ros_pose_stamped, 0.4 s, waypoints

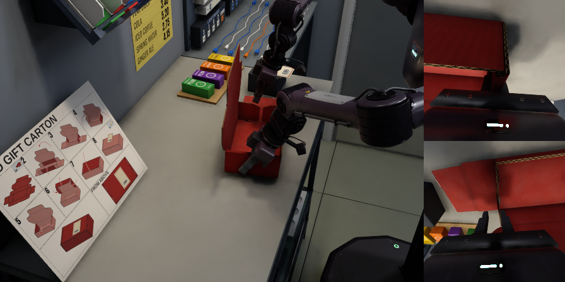R 506 -245 99, 29 -8 -95, 26 96 0, 26. L 577 19 32, 51 -13 -85, 23 97 0, 9. Base. Camera 727 1039 891, -5 -80 -60, -100 6 -1
right_pose: {position: {x: 0.5063, y: -0.2453, z: 0.0989}, orientation: {x: 0.131, y: 0.979, z: -0.022, w: 0.153}}
right_gripper: {position: 0.0263}
left_pose: {position: {x: 0.5768, y: 0.0193, z: 0.0323}, orientation: {x: 0.113, y: 0.955, z: -0.034, w: 0.272}}
left_gripper: {position: 0.0091}
base: {forward: 0.0000, left: 0.0000, turn_left: 0.000}

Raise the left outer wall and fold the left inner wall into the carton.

right_pose: {position: {x: 0.5060, y: -0.2443, z: 0.0991}, orientation: {x: 0.130, y: 0.979, z: -0.022, w: 0.153}}
left_pose: {position: {x: 0.5692, y: 0.0756, z: 0.0326}, orientation: {x: 0.055, y: 0.960, z: -0.016, w: 0.273}}
left_gripper: {position: 0.0000}
